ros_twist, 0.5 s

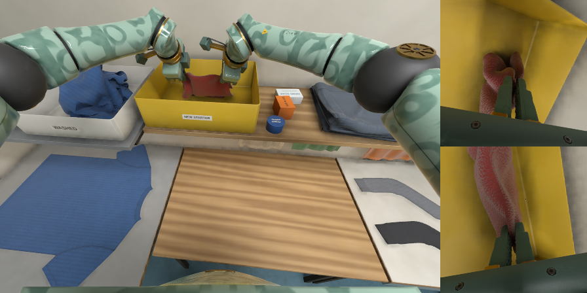R 679 -12 536, 61 22 -76, 79 -6 61, 8. L 696 132 535, 60 -6 -80, 80 -7 60, 7. Base. Head 0 48. Camera 98 -1 824, 67 0 -74, 0 -100 0

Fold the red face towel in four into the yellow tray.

right_twist: {linear: {x: -0.040, y: 0.003, z: -0.034}, angular: {x: 0.02, y: 0.25, z: 0.00}}
right_gripper: {position: 0.006}
left_twist: {linear: {x: -0.040, y: 0.003, z: -0.034}, angular: {x: 0.03, y: 0.26, z: 0.00}}
left_gripper: {position: 0.004}
cmd_vel: {linear: {x: 0.000, y: 0.000}, angular: {z: 0.000}}
head: {pan: 0.00, tilt: 0.00}
